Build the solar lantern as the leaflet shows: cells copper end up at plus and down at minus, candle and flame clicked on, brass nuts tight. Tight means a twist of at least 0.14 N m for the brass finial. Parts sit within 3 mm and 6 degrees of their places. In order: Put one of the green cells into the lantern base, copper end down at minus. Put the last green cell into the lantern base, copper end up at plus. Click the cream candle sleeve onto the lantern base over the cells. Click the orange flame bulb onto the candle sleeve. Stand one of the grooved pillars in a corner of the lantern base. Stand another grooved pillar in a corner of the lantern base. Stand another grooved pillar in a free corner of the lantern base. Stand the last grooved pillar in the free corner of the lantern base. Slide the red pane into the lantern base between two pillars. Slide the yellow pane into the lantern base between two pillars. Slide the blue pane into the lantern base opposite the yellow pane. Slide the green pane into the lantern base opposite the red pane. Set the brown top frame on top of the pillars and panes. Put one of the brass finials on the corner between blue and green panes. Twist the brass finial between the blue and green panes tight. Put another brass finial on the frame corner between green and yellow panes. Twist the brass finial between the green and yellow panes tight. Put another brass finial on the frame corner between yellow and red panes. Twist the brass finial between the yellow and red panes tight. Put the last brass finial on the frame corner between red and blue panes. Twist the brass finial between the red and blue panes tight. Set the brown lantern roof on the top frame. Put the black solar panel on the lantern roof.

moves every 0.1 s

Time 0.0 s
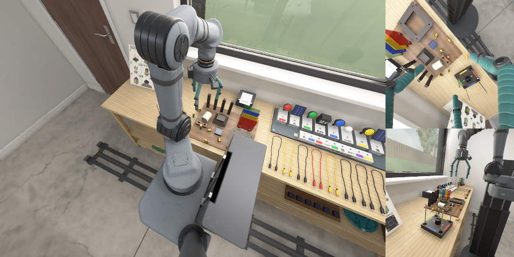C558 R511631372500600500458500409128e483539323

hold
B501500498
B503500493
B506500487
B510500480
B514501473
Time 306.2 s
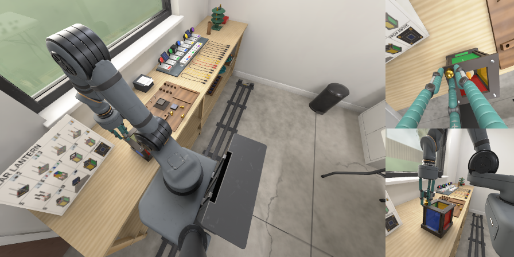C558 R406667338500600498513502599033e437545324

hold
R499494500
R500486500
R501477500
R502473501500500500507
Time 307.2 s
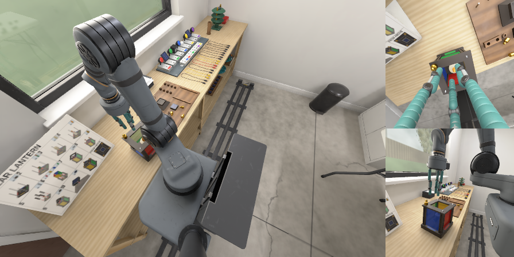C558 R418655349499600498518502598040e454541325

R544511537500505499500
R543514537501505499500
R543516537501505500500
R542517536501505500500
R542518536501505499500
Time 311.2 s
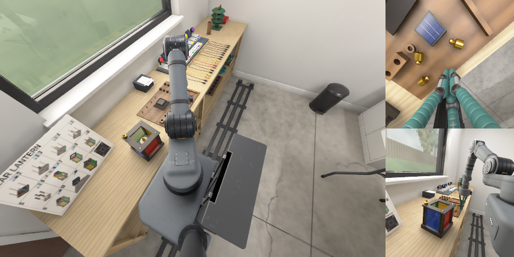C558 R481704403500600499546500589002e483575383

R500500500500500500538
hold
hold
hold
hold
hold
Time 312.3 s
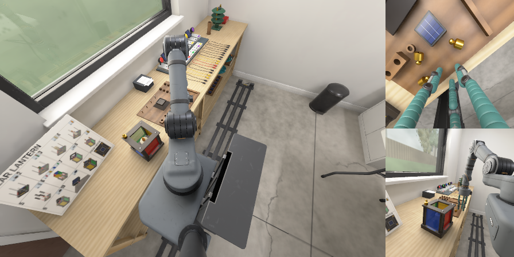C558 R481704403500600499546500589040e483575383

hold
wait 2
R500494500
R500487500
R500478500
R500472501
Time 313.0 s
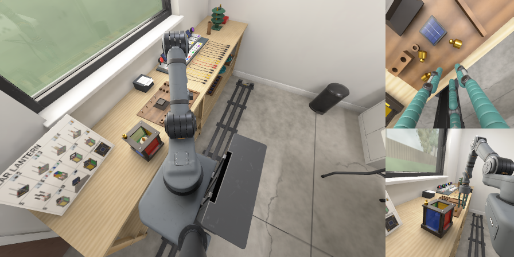C558 R481698402500600500546500589040e483570380

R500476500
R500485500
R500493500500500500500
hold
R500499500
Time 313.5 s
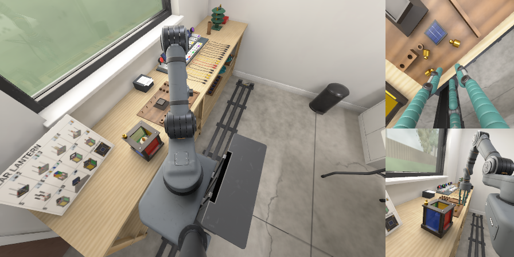C558 R481691402500600500546500589040e483564376

hold
R500500501
hold
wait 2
R494500496500501500500
R487500491500502500500
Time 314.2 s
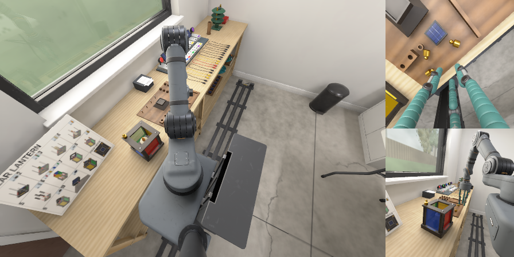C558 R480691402500600500547500588040e482564375

R476500485500504500500e485496494
R470500481500506500500
R476500483500505500500
R483500489500503500500
R492500495
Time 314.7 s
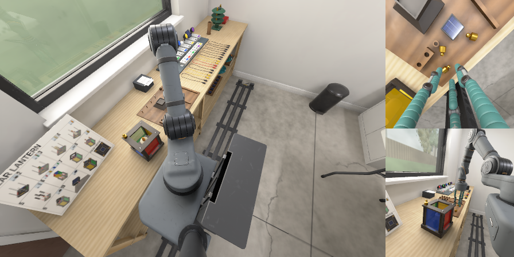C558 R468690394500600500553499585040e474562372

R498500498
hold
hold
R499500500
hold
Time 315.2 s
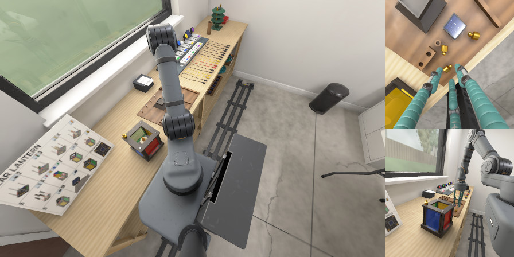C558 R467690394500600500553500585040e473562372

hold
hold
R500507500500501500500
R500515500500502500500
R500522500500502500500
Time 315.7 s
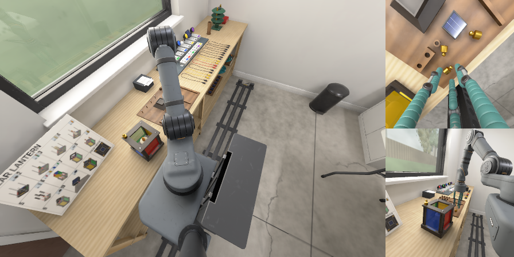C558 R467695394500600500555500584040e472564374

R500526500500502500500
R500523499
R500516499
R500507500
hold
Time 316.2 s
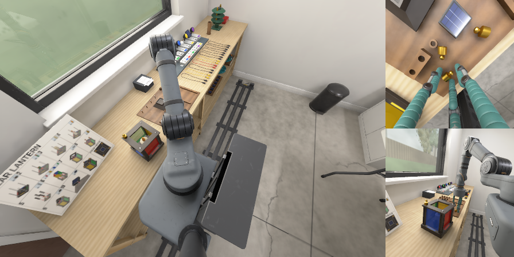C558 R467704394500600500556500583040e471573380

hold
R500500500500500500460
hold
hold
hold
hold
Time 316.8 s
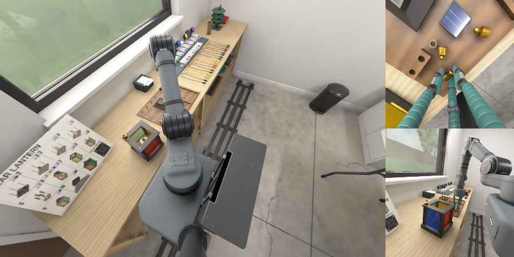C558 R467704394500600500556500583026e471572380

hold
hold
hold
hold
hold
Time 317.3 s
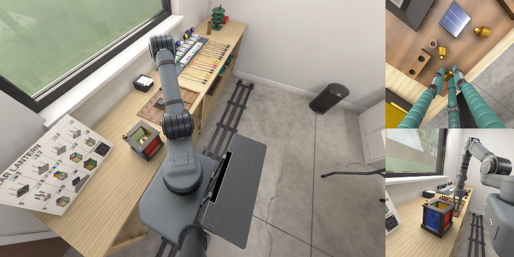C558 R467704394500600500556500583025e471573380

hold
hold
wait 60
R500493500
R500487500499499501500
R500484498497494502500
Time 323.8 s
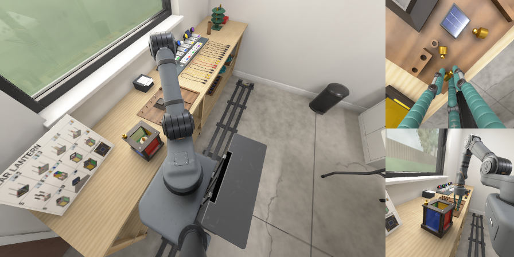C558 R467701394500600500556500583025e472570378

R498483497494486505500
R493481494491476509500
R489479490489467514500
R487478487489463518500
R485479486489462521500
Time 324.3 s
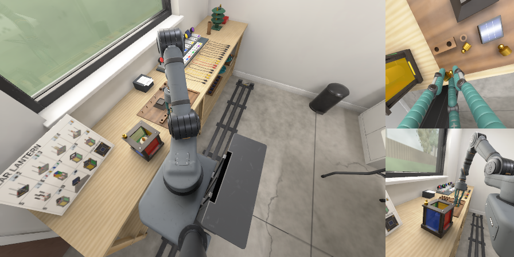C558 R462689388484596477501523597025e479567377

R485480485491463523500
R484480484492464525500
R484480484494465527500
R484480483495466529500
R484480483497468532500e512520510
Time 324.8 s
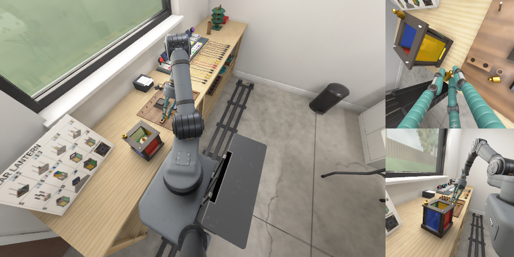C558 R453678380465579450431515571025e485572381

R484481483498470534500
R484481483499472536500
R483481483500474537500
R482482483502477538500
R483482482503479539500
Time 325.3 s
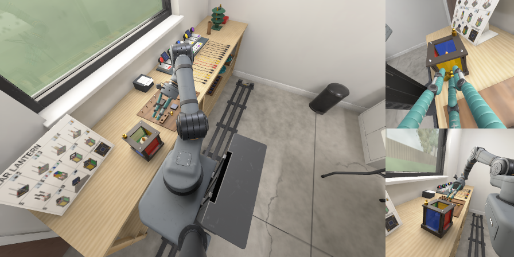C558 R445668372452554431413464533025e488583385

R484482482504482541500
R483483483504484542500
R482484483505487543500
R482486483505490542500
R484490484505494539500
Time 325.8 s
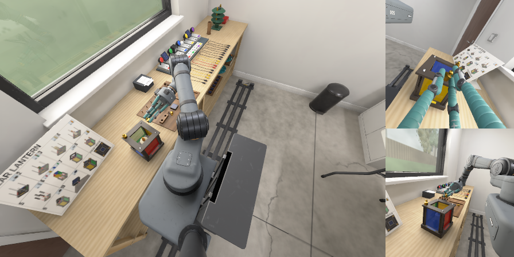C558 R436659362444519419460409507025e484597389

R487494486505497535500
R491499492504499525500
R496502496503499515500
R499502498501499507500
R500501499500500503500
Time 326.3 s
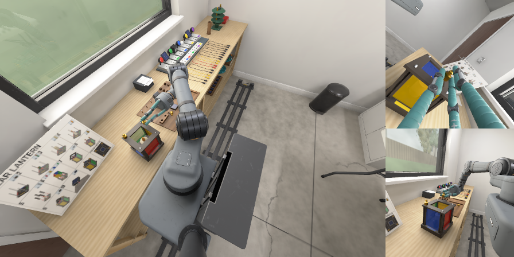C558 R432659358444500417500400501025e481608390

hold
hold
hold
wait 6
R500501500
R500506500
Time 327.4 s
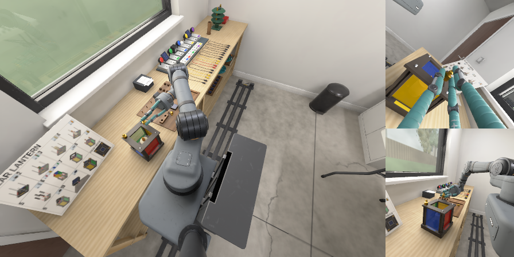C558 R432659358443500418500400500025e481608390

R501511500
R501514501501500500500
R501514501
R500511500
R500508500
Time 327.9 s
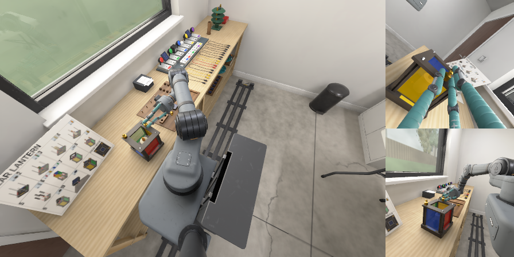C558 R432665358443500418500400500025e481614390

R500504500
hold
hold
hold
R500501500500500500515
hold
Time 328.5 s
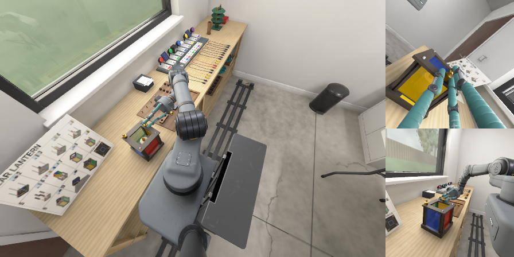C558 R432666358443500418500400500026e481615390

hold
hold
hold
hold
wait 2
R500494499
